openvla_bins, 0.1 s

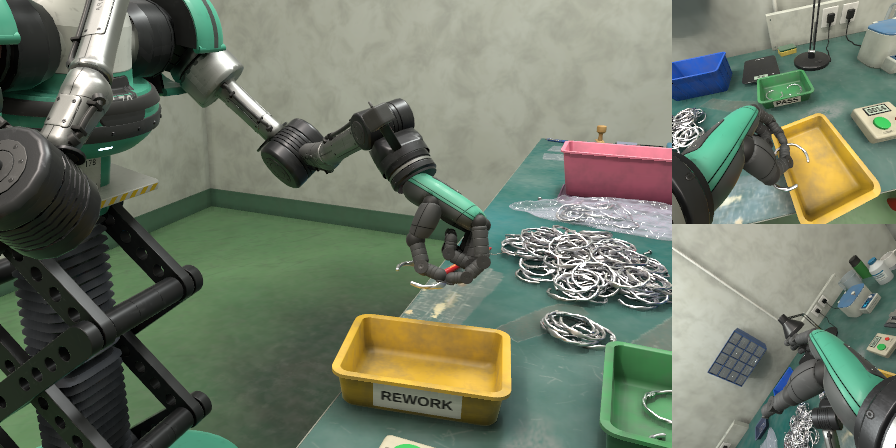R -20 -317 650, 95 -10 30, 32 36 -88, 96, tips 15 -12 123, 21 106 124, 4 106 125, -13 107 122, -28 104 102. L 127 72 692, -14 98 -15, -95 -9 29, 0, tips 18 -38 107, 19 -52 109, 6 -45 63, -10 -43 56, -22 -41 51. Camera 385, 0 -95 -31

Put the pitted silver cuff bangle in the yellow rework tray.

128 128 128 128 128 128 255 128 128 128 128 128 128 128 128 128 128 128 128 128 128 128 123 136 118 133 135 128 1 128 128 128 128 128 128 128 128 128 128 128 128 128 128 128
